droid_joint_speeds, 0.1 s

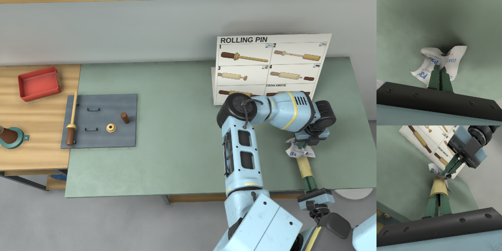R joints 65 8 -112 96 -43 -58 -128, 380 152 40, 71 68 -19, 53 -34 78, 7. L joints 89 45 -95 92 90 -74 -90, 461 229 54, -14 -14 -98, 69 -73 1, 3. Torso joints 490. Base. Camera -76 362 1097, 29 23 -93, 63 -78 0

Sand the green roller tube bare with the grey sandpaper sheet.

[-0.05, 0.00, 0.05, -0.03, -0.04, 0.02, 0.13, 0.80, 0.00, -0.02, 0.00, 0.65, -0.19, -0.02, 0.69, 0.94, 0.000, 0.000, 0.000, 0.00]
